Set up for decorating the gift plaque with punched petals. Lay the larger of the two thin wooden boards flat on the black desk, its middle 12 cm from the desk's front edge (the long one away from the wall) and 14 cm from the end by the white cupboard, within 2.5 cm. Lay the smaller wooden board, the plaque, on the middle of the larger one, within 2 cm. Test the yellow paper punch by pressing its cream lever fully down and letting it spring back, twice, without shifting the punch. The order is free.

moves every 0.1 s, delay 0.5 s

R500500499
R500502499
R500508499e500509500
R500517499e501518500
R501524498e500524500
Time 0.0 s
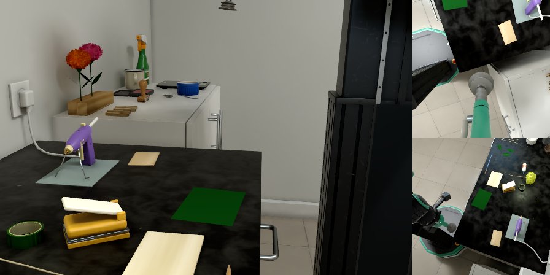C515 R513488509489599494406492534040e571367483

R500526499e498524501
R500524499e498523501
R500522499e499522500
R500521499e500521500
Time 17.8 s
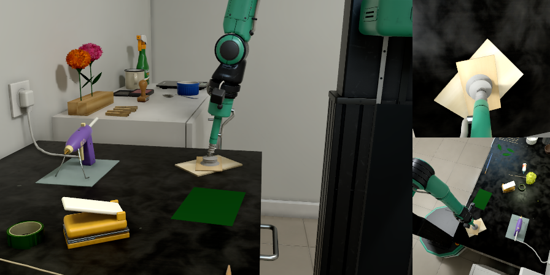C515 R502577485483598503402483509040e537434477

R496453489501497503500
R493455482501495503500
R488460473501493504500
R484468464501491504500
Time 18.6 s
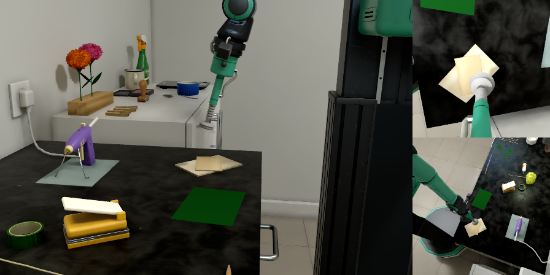C515 R499550478474597503403474502040e548410471

R478499448500488504500
R478500448499489503500
R479500448499489502500
R479499449499490502500
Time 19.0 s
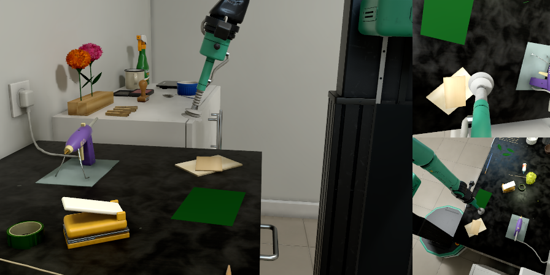C515 R490543457469595499406469484040e549407462

R479499449499491502500
R479500450499491502500
R478499450499491502500
R479499451499492501500
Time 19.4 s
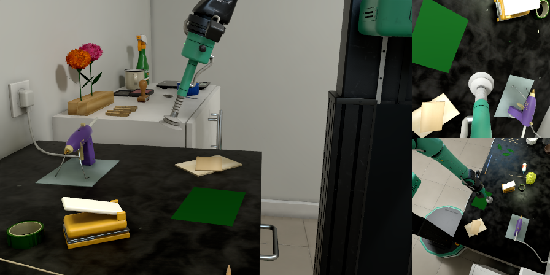C515 R482543439467594494410466471040e547411451

R480499452499493501500
R481500455499493501500
R485499464499495501500
R489499475499496501500
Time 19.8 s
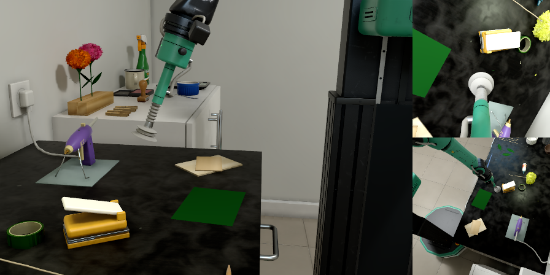C515 R473543417466593489416464459040e544418442

R495499487
hold
hold
hold
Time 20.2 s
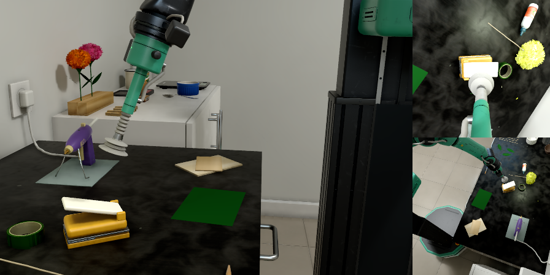C515 R465543399467593485420464452040e542426434

hold
hold
R500499501
R500499502
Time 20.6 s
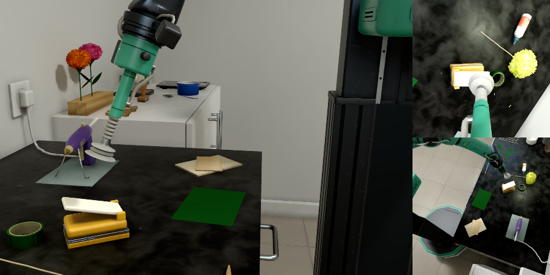C515 R464543395466593484421463451040e541428432

hold
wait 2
R495509503500501500500
R490519505500502500500
R485530506500502500500
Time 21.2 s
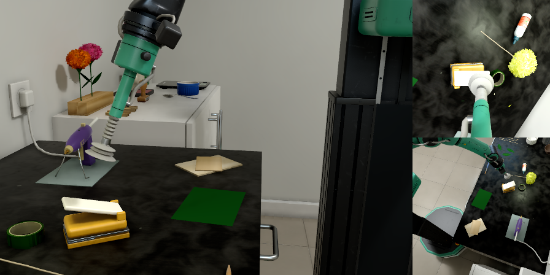C515 R464543396466593484421463451040e541428433

R483533504500502501500
R487532502
R490526499
R493521498
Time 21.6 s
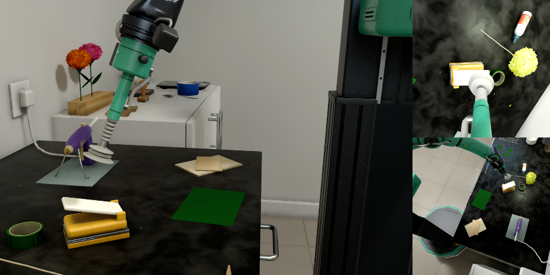C515 R461547397466593484421463452040e540432433

R495520498
R495519498
R496521499
R498522499
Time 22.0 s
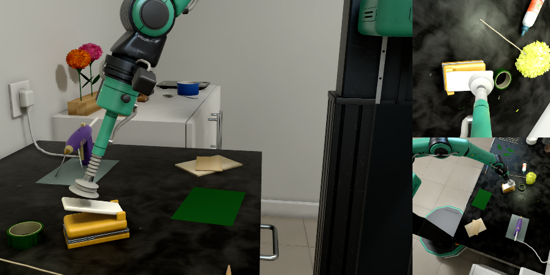C515 R455561397466593485420463453040e536447433

R499521500
R501515500
hold
hold
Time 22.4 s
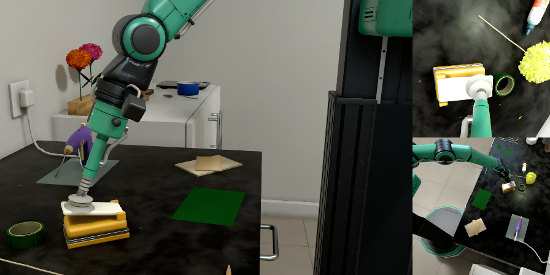C515 R452569396465593485420462453040e535458432

R506505502
R508496503
R510486504
R512479505
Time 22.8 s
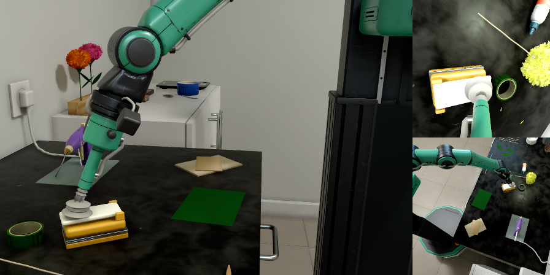C515 R451570396465593485420462453040e535463432

R512477505
R510478504
R506481502
R503487501
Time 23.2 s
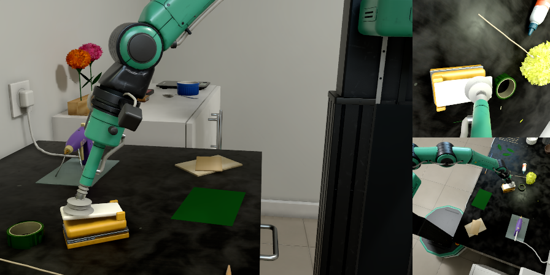C515 R453566396465593485420463453040e535456432

R501501500
R498512499
R495519498
R493519497
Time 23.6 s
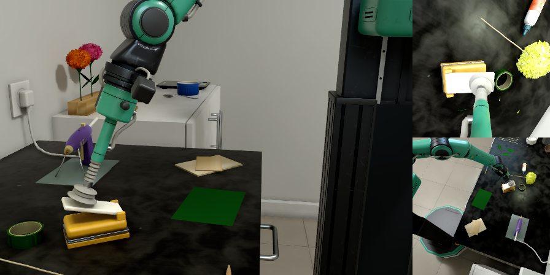C515 R456558398465592485420462453040e536444433

R494520498
R496521498
R497523499
R498522499
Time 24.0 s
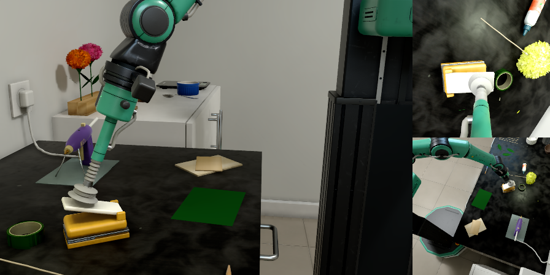C515 R454563397466593485420463453040e536449432

R500516500
R503513501
hold
hold
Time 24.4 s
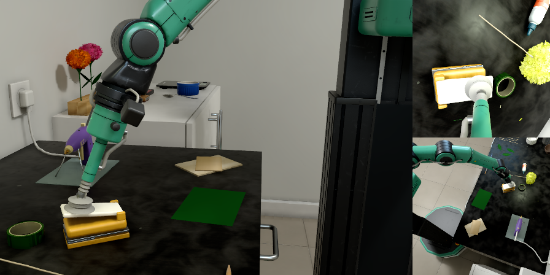C515 R452569396465593485420462453040e535460432

R506502502
R509490504
R512479505
R515471506
R519464508
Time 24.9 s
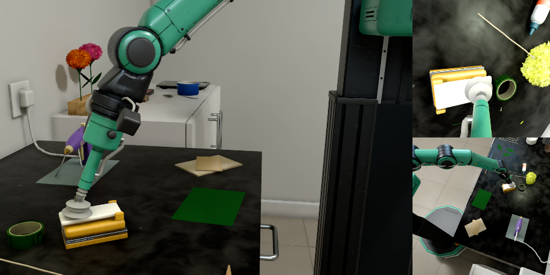C515 R451570395465593485420462453040e535463432

R522457509500500500500
R525454511
R526456511
R522464509
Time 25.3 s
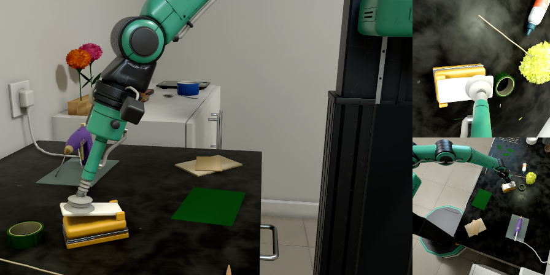C515 R454564397466593485420463453040e536449432

R516474507
R509487504
R503495501
hold
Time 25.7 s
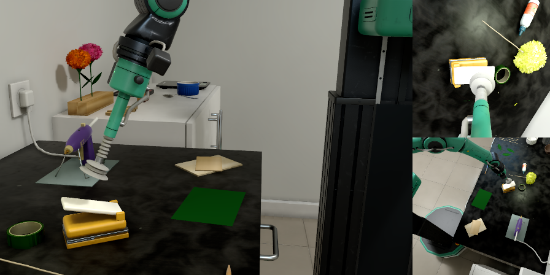C515 R463547401465592485420462453040e542427435

hold
hold
hold
hold
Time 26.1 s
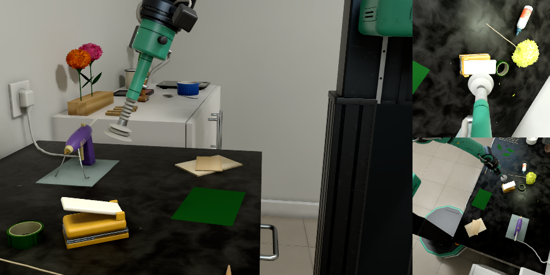C515 R469538403465593485420462453040e545419437

hold
hold
hold
hold
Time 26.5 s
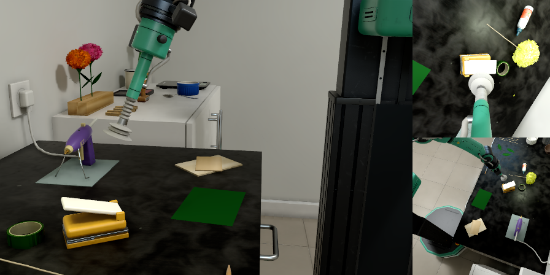C515 R468538403466593485420463453040e545419437

hold
hold
hold
hold
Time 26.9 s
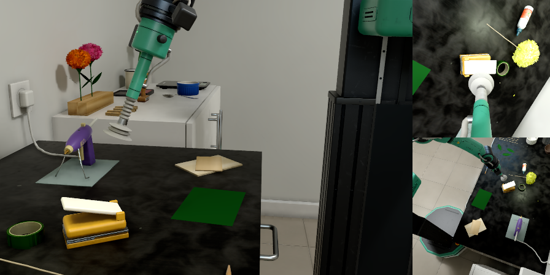C515 R468538403466593485420463453040e545419437

hold
hold
hold
hold
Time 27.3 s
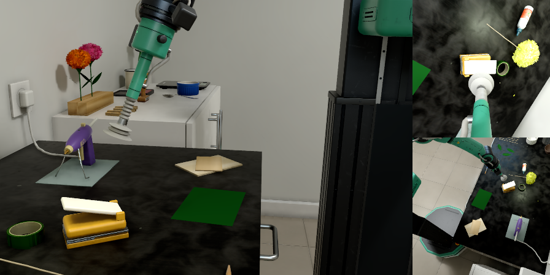C515 R468538403466593485420463453040e545419437

done
